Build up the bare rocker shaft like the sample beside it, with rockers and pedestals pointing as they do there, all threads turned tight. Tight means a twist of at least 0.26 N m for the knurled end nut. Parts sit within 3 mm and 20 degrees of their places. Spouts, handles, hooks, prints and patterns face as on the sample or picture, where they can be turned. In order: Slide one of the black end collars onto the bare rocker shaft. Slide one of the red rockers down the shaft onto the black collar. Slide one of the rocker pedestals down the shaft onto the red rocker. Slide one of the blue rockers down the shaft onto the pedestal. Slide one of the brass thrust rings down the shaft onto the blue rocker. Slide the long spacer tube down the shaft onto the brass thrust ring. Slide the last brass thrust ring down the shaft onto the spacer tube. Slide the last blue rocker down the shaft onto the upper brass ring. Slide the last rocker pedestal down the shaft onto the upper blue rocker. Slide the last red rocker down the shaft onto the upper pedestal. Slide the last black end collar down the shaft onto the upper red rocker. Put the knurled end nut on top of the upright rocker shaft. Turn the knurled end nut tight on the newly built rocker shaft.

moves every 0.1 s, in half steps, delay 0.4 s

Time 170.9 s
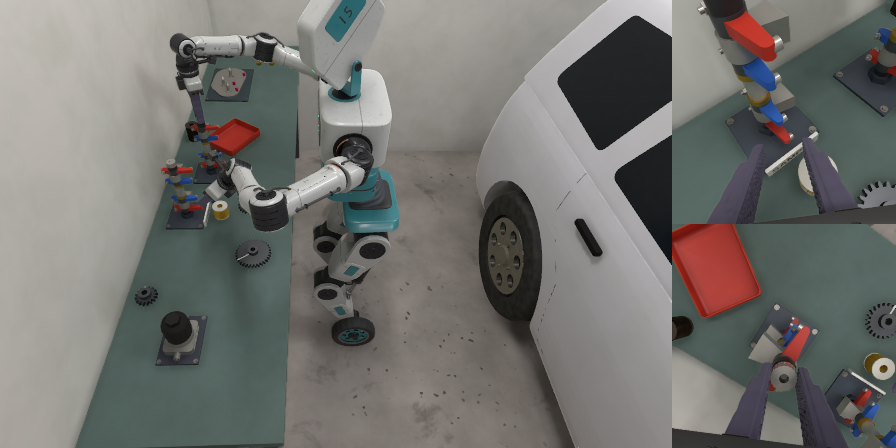C548 R384719570500600500526500403028e439673616 L395756506443577530546500589043e464680421

R499504498500606500500
R499504498500606500500
R499504498500606500500
R499504498500604500500
R499502498500604500500
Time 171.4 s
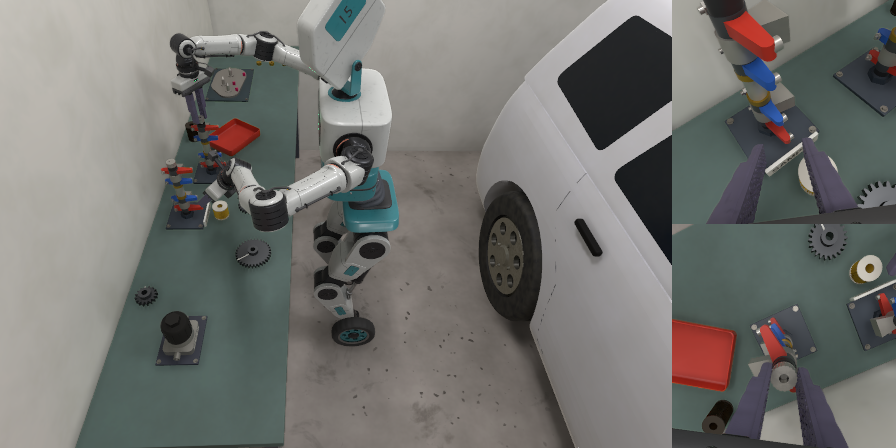C548 R383720570500600500434500425028e440671616 L395756506443577530546500589043e464680421

R499502498500606500500
R499502498500606500500e503490500
R499502498500604500500
R499502498500604500500
R499502498500604500500
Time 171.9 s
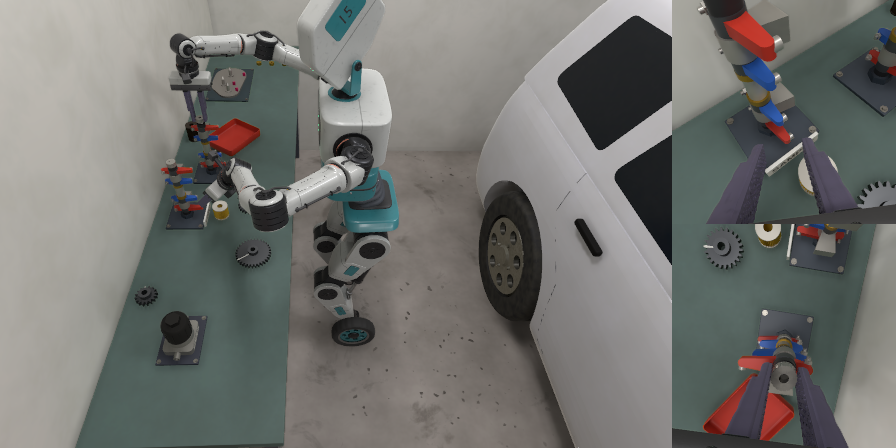C548 R383720570500600500401500515028e440671616 L395756506443577530546500589043e464680421

R499502498500604500500
R499502498500604500500
R499502498500604500500
R499502498500604500500
R499500498500604500500
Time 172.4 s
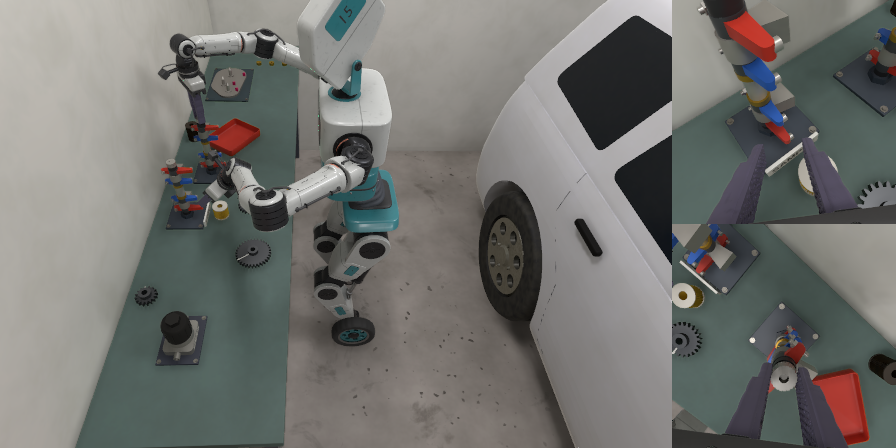C548 R383720570500600500459500591028e440669616 L395756506443577530546500589043e464680421

R499500498500604500500
R499500498500604500500
R499500498500604500500
R499500498500604500500
R499500498500604500500e504488499
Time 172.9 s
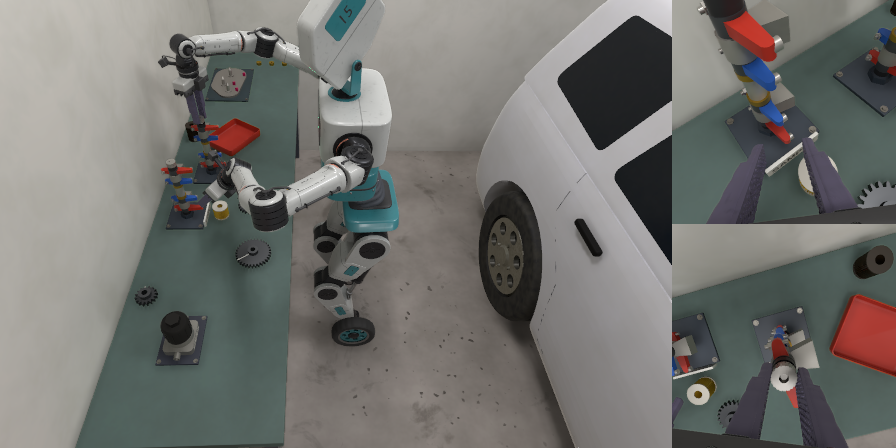C548 R383720570500600500555500584028e441668616 L395756506443577530546500589043e464680421

R499500498500604500500
R499500498500604500500
R499500498500604500500
R499500498500596500500
R499500498500560500500
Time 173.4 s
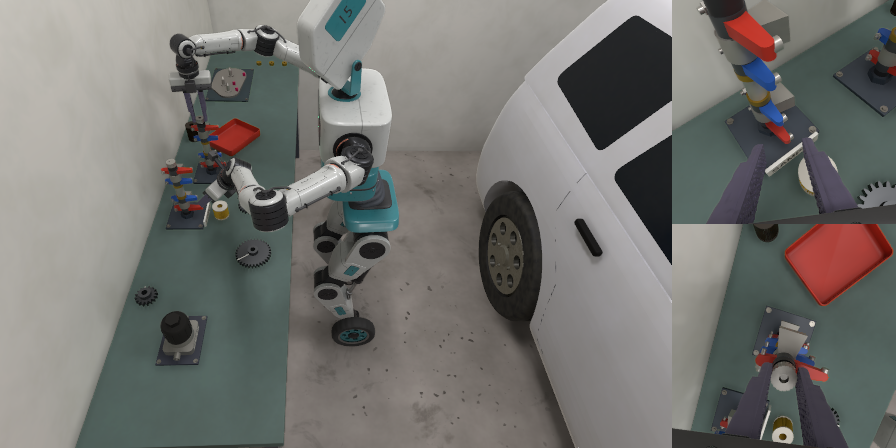C548 R383720570500600500600500500028e441666616 L395756506443577530546500589043e464680421

hold
hold
hold
R499500498500500500510
hold
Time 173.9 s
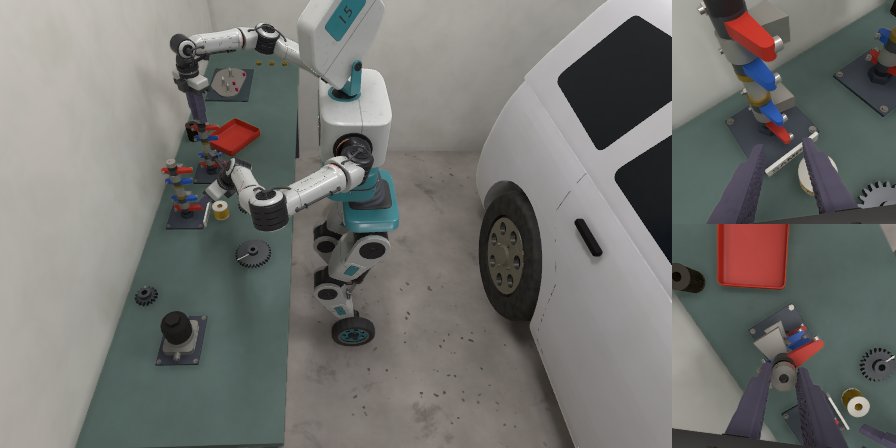C548 R383720570500600500578500438028e442664616 L395756506443577530546500589043e464680421

hold
hold
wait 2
R500500500500474500500
R500500500500432500500
R500500500500406500500
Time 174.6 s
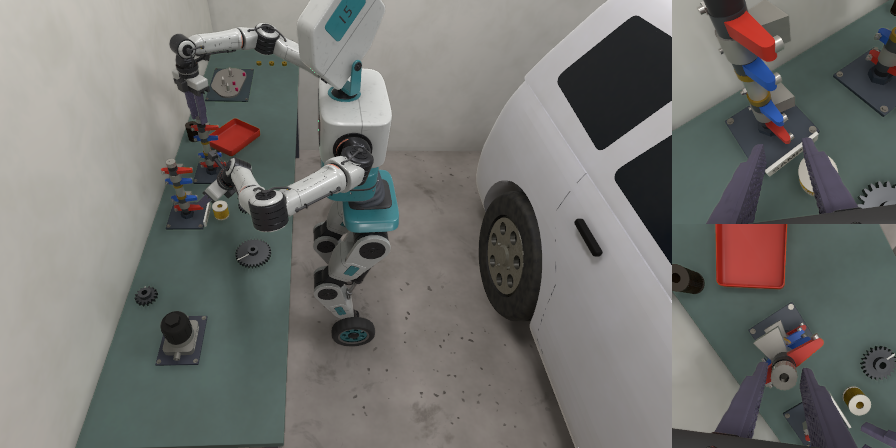C548 R383720570500600500578500438038e442664616 L395756506443577530546500589043e464680421

R500500500500398500500
R500500500500396500500
R500498500500396500500
R500500500500396500500
R500500500500396500500
